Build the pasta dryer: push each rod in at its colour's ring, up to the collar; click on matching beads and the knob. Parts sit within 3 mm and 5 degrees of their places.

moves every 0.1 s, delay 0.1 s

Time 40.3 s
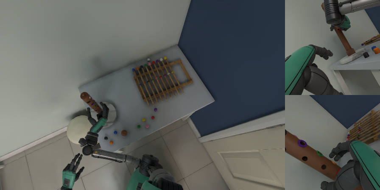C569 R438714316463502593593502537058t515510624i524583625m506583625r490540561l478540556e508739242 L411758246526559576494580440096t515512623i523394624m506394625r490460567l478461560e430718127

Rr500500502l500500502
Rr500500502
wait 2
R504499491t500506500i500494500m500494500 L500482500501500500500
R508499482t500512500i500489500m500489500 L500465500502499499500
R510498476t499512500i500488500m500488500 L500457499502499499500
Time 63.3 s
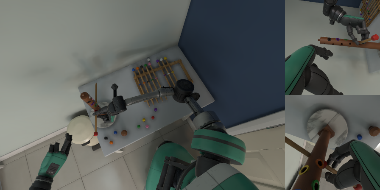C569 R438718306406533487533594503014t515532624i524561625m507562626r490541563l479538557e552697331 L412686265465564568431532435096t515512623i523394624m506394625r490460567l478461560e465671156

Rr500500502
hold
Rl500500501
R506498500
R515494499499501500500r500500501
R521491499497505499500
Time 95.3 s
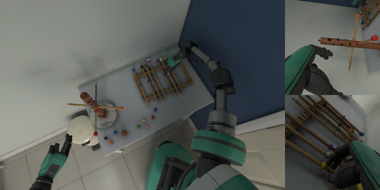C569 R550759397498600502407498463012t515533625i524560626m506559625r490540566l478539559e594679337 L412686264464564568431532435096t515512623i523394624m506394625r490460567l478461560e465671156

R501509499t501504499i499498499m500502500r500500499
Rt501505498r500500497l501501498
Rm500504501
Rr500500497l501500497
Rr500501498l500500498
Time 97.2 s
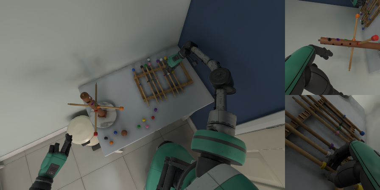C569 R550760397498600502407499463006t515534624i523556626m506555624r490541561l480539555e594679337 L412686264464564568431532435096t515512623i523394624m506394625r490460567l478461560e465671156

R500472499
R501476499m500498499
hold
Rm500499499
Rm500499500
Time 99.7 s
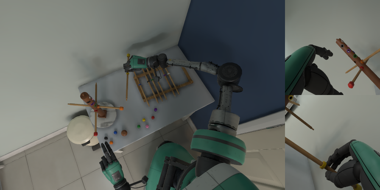C569 R477718374441580510419441502007t515535624i523557626m506557625r490541561l480539555e596668337 L460704259449546572512587453096t515512623i523394624m506394625r490460566l478461560e502727132

R454482491499509513500
R457484494500509511500
R466488498500508509500
R475490500501506508500
R487495501
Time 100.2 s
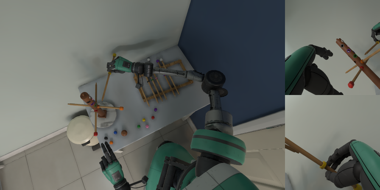C569 R454709370428567518434426515007t515535624i523557626m506557625r490541561l480539555e586688337 L460704259449546572512587453096t515512623i523394624m506394625r490460566l478461560e502727132

hold
hold
R500500499500500501500
hold
R500500500
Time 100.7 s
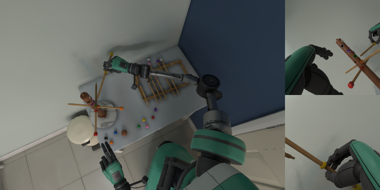C569 R451707370426564520438423516007t515535624i523557626m506557625r490541561l480539555e583694335 L460704259449546572512587453096t515512623i523394624m506394625r490460566l478461560e502727132

R500499500
R500498497502502499500
R500497495503504499500
R500499494502504500500
R499500493501502500500e499516494
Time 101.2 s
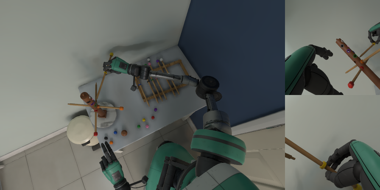C569 R451707369427564523438423516007t515535624i523557626m506557625r490541561l480539555e583697334 L460704259449546572512587453096t515512623i523394624m506394625r490460566l478461560e502727132

R498500490
R497499489
R497499489
R498500489
R499500493
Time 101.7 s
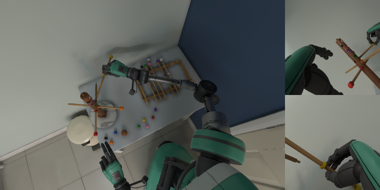C569 R450707364427564525438423516007t515535624i523557626m506557625r490541561l480539555e582703332 L460704259449546572512587453096t515512623i523394624m506394625r490460566l478461560e502727132

hold
hold
R497500488
R494500475
R492500469
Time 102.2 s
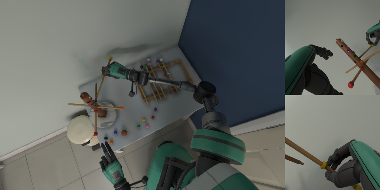C569 R449707362427564525438423516007t515535624i523557626m506557625r490541561l480539555e581706331 L460704259449546572512587453096t515512623i523394624m506394625r490460566l478461560e502727132

R492499469
R492499470
R493500470
R493500470
R493500470
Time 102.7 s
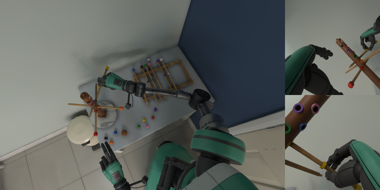C569 R445707345427564525438423516007t515535624i523557626m506557625r490541561l480539555e577716324 L460704259449546572512587453096t515512623i523394624m506394625r490460566l478461560e502727132

R492500470
R493500470
R494500474
R495499481e493505493
R497499489
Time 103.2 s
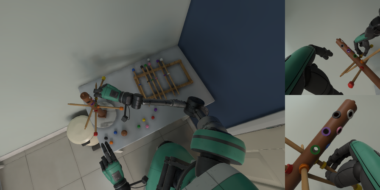C569 R441707330427564525438423516007t515535624i523557626m506557625r490541561l480539555e571724317 L460704259449546572512587453096t515512623i523394624m506394625r490460566l478461560e502727132

hold
hold
hold
Rt500503500
Rt500501500i500499500m500499500
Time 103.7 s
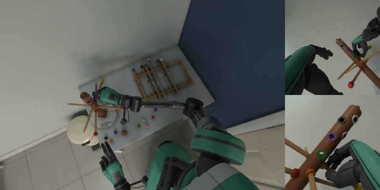C569 R440707327427564525438423516007t515535624i523557626m506557625r490541561l480539555e570724316 L460704259449546572512587453096t515512623i523394624m506394625r490460566l478461560e502727132

Rt500499500i500501500m500501500
Ri500502500m500502500
Rt500498500i500503500m500503500
Rt500497500i500503500m500503500
Ri500504500m500503500r500500501l500500501
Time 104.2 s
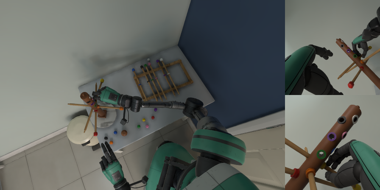C569 R440707327427564525438423516011t515533624i523559626m506559625r490541561l480539555e570724316 L460704259449546572512587453096t515512623i523394624m506394625r490460566l478461560e502727132

Rt500499500r500500502l500500502
Rl500500503
Rr500500502l500500503
Rr500500502
Rr500500502
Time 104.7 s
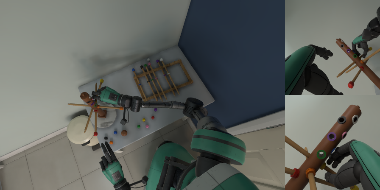C569 R440707327427564525438423516016t515531625i523563626m507562625r490541563l479538558e570724316 L460704259449546572512587453096t515512623i523394624m506394625r490460566l478461560e502727132

Rr500500502
R502499500i500499500
R509494500r500499501
R517488502500501498500
R525486514501505492500
R531489527502509484500
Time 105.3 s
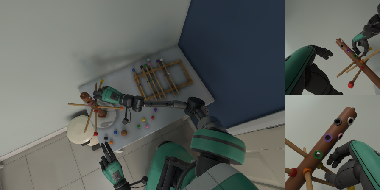C569 R444705327428565526437424516016t515531625i523562626m507562625r490540566l479539559e573723318 L460704259449546572512587453096t515512623i523394624m506394625r490460566l478461560e502727132

R535493535502510479500
R537497537501509477500
R539503535500506476500
R541506533498503475500
R543509531496500475500
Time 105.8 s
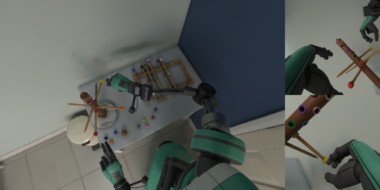C569 R463703344460584536418450526016t515531625i523562626m507562625r490540566l479539559e583705331 L460704259449546572512587453096t515512623i523394624m506394625r490460566l478461560e502727132

R544511528495498476500e523468508
R544515524493494478500e519485501
R544519523491490480500e515501496
R543524523489487483500
R542527523488485487500
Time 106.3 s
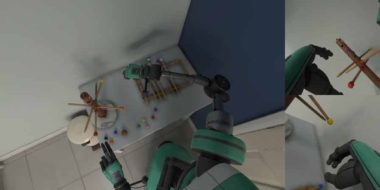C569 R488711358495597525403490521016t515531625i523562626m507562625r490540566l479539559e594693334 L460704259449546572512587453096t515512623i523394624m506394625r490460566l478461560e502727132

R540532524488482492500
R538535526488480496500
R534538528489479502500
R530539529491479507500
R527540531493480511500
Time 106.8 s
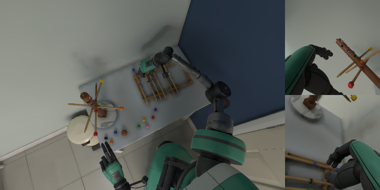C569 R509728370501600503401502487016t515531625i523562626m507562625r490540566l479539559e597702329 L460704259449546572512587453096t515512623i523394624m506394625r490460566l478461560e502727132

R524539531495482512500
R515535522497488509500
R505529510499494505500
R501517503
R500506500
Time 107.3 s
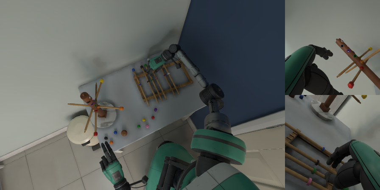C569 R517746382484598492409482462016t515531625i523562626m507562625r490540566l479539559e591707328 L460704259449546572512587453096t515512623i523394624m506394625r490460566l478461560e502727132

R500500500
hold
R500501500
R498512500
R496524499
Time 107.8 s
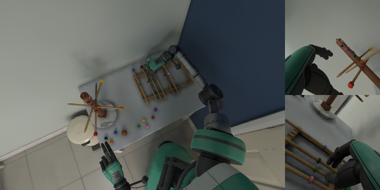C569 R517748382484598492409482462016t515531625i523562626m507562625r490540566l479539559e590707328 L460704259449546572512587453096t515512623i523394624m506394625r490460566l478461560e502727132

R496528498
R496524498
R498515499
R499505500501501500500
hold
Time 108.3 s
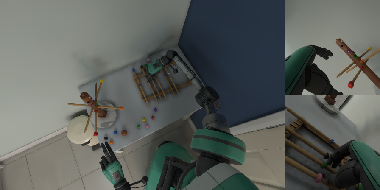C569 R515760381484598492409482462015t515532624i523562626m507562625r490540566l479539559e587710327 L460704259449546572512587453096t515512623i523394624m506394625r490460566l478461560e502727132

hold
Rt500503500i500496500m500498500
Rt500505500i500494500m500495500
Rt500505500
Rt500502499i500498499m500499500
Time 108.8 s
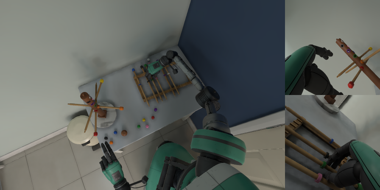C569 R515760381484598493409483463009t515535625i524558626m507559625r490540566l479539559e587711327 L460704259449546572512587453096t515512623i523394624m506394625r490460566l478461560e502727132

Rt501504498i500497498m500500499r500500498l500501499
Ri500497499r500500497l500501498
Rt501505499m500499499
Rr500500497l500500498
Ri499496499r500501498l500501498
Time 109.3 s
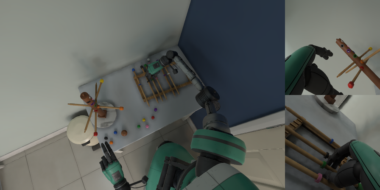C569 R515760381484598493409483463007t515536624i524557626m507558624r490540563l479539557e587711327 L460704259449546572512587453096t515512623i523394624m506394625r490460566l478461560e502727132

Rt500504499
hold
Rr500501499l501499500
Ri499498499
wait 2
Rl501499500
